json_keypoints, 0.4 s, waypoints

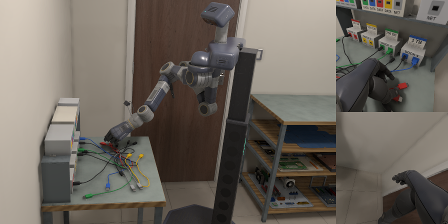R 390 -280 133, 0 0 -100, 100 0 0, 96, tips 15 -12 123, 21 106 124, 4 106 125, -13 107 122, -28 104 102. L 499 311 48, 62 -18 -76, -28 -96 0, 10, tips 15 -29 124, 15 -65 125, 6 -43 74, -10 -40 66, -22 -39 60. Base. Camera -224 1760 834, 26 -90 -36, -95 -30 8
{"right": {"points": [389.8, -280.0, 253.3, 331.9, -279.7, 133.3, 447.9, -279.7, 133.4], "thumb": [14.9, -12.0, 123.1], "index": [21.1, 105.7, 124.2], "middle": [4.0, 106.3, 125.3], "ring": [-12.5, 106.7, 121.6], "little": [-28.2, 104.4, 102.2]}, "left": {"points": [424.6, 332.8, 140.1, 494.6, 296.5, 48.4, 503.2, 325.6, 48.5], "thumb": [15.3, -28.8, 124.0], "index": [15.2, -65.2, 125.1], "middle": [6.4, -43.1, 74.0], "ring": [-9.7, -40.1, 65.8], "little": [-21.7, -38.8, 59.6]}, "base": [0.0, 0.0, 0.000]}

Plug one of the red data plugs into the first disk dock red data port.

{"right": {"points": [389.8, -280.1, 253.3, 331.9, -279.8, 133.3, 447.9, -279.8, 133.4]}, "left": {"points": [449.3, 330.4, 119.1, 517.6, 291.0, 27.4, 527.5, 320.2, 27.4], "thumb": [15.2, -28.6, 124.0], "index": [15.6, -65.3, 125.2], "middle": [6.3, -43.2, 74.2], "ring": [-9.8, -40.2, 65.4], "little": [-21.5, -38.8, 59.6]}, "base": [0.2, 0.0, 0.000]}
